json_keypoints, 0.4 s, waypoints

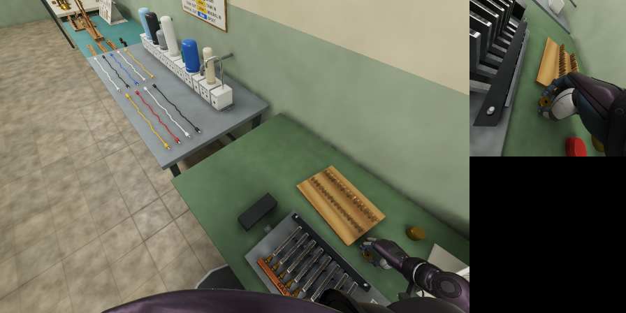R 233 -401 25, 0 1 -100, 95 30 0, 17, tips 12 27 104, 20 58 105, 2 55 102, -8 34 55, -18 33 50. Base. Camera 122 1 655, 59 4 -80, 6 -100 0
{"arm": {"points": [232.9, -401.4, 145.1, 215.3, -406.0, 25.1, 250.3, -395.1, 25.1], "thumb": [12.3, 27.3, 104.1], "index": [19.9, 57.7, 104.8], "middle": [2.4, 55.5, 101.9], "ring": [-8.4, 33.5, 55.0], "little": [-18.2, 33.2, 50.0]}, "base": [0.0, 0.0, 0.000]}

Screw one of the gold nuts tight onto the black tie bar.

{"arm": {"points": [235.0, -398.2, 214.0, 224.7, -400.9, 94.0, 245.4, -394.0, 94.1], "thumb": [12.8, 39.9, 100.0], "index": [18.7, 52.1, 102.8], "middle": [3.1, 49.6, 99.3], "little": [-18.0, 33.3, 50.0]}}
